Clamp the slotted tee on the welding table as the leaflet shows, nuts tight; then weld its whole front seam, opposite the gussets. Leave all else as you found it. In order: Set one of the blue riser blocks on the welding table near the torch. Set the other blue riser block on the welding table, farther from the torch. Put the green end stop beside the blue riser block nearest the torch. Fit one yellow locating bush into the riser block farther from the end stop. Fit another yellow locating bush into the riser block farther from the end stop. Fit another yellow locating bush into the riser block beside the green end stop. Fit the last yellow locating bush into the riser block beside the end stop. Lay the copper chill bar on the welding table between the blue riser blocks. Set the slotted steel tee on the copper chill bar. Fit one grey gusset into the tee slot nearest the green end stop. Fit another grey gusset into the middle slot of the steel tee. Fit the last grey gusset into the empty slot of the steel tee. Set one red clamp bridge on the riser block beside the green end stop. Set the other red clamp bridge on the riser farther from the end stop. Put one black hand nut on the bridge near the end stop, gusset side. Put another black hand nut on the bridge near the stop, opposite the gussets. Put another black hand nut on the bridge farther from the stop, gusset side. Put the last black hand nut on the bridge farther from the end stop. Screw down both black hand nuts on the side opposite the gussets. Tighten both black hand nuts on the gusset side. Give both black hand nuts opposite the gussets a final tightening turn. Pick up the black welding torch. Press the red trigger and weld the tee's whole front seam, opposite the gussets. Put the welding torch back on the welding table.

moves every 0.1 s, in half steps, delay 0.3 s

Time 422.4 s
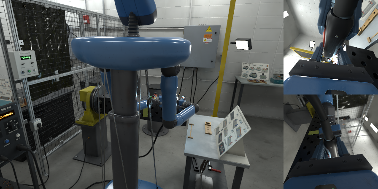C518 R559636597426507567493400502039e544634504 L571636613599492510509600497046e456631552

R502492499
R502492499 L502500499
L501500497
R501494497 L501500497
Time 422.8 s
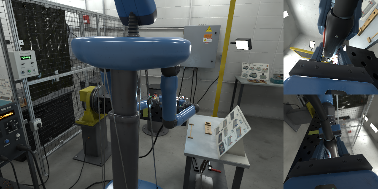C518 R559637597426507567493400502039e544634504 L571636613599492510509600497046e456631552

L502500496500500500522
hold
hold
hold
